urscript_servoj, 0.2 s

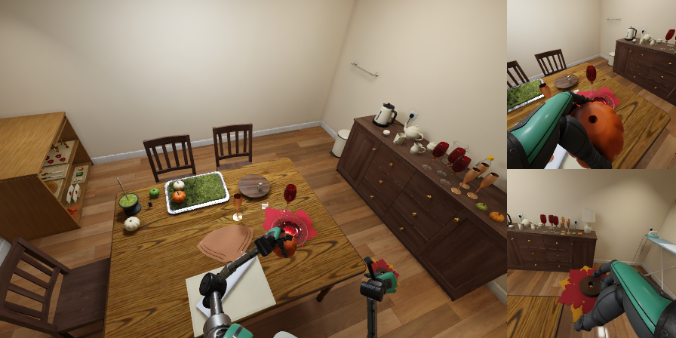R joints 53 13 -20 105 -13 -105 74, 612 -209 402, 55 13 -83, 49 -85 19, 61, tips 15 -5 125, 15 97 126, 6 45 63, -10 43 56, -22 42 51. L joints 54 43 -16 119 46 -102 75, 523 216 430, 27 -46 -85, -86 -51 1, 96, tips 15 19 120, 22 -108 123, 4 -108 124, -13 -105 122, -27 -100 105. Torso joints 295. Base. Camera -58 111 1414, 66 33 -68, 48 -87 5
servoj([0.9214, 0.2187, -0.3554, 1.8399, -0.2270, -1.8302, 1.2957]) # right
rq_move(93) # right
set_thumb([0.015, -0.005, 0.125]) # right
set_index([0.015, 0.097, 0.126]) # right
set_middle([0.006, 0.045, 0.063]) # right
set_ring([-0.010, 0.043, 0.056]) # right
set_little([-0.022, 0.042, 0.051]) # right
servoj([0.9509, 0.7456, -0.2722, 2.0773, 0.8098, -1.7824, 1.3157]) # left
rq_move(0) # left
set_thumb([0.015, 0.019, 0.120]) # left
set_index([0.022, -0.108, 0.123]) # left
set_middle([0.004, -0.108, 0.124]) # left
set_ring([-0.013, -0.105, 0.122]) # left
set_little([-0.027, -0.100, 0.105]) # left
set_torso([0.295])
set_base([0.000, 0.000, 0.0000])

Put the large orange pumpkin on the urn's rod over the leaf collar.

servoj([0.9234, 0.2180, -0.3571, 1.8472, -0.2287, -1.8393, 1.2936]) # right
rq_move(133) # right
set_thumb([0.015, 0.004, 0.126]) # right
set_index([0.015, 0.087, 0.127]) # right
servoj([0.9447, 0.7515, -0.2618, 2.0880, 0.8155, -1.7848, 1.3179]) # left
set_thumb([0.013, 0.009, 0.122]) # left
set_index([0.021, -0.101, 0.126]) # left
set_middle([0.005, -0.101, 0.126]) # left
set_ring([-0.011, -0.100, 0.124]) # left
set_little([-0.028, -0.101, 0.104]) # left
set_base([0.028, -0.043, -0.0996])
